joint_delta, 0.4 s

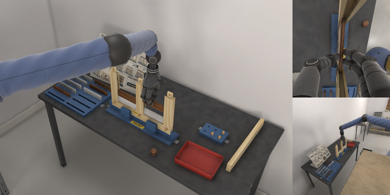R joints 97 35 -126 65 -68 20 -58, 912 -450 190, -8 -2 -100, -100 3 8, 5, tips 0 -15 176, 15 12 178, -15 13 178. Torso joints 812. Base. Camera -199 -1212 1331, 63 45 -64, 58 -81 0

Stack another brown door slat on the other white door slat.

R472499511487513485496495t500513494i500488495m500489496 T499 B500500500
